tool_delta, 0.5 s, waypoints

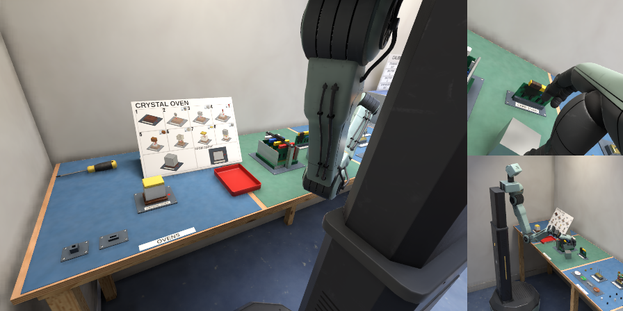R 427 360 925, -4 97 24, -15 -24 96, 86, tips 19 4 148, 31 108 150, 8 109 150, -13 48 79. Base. Camera 483, 3 46 89, 100 -6 0

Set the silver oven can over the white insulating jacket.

R494496514500499500501t500500500i500500500m500500500r500500500 B500500500
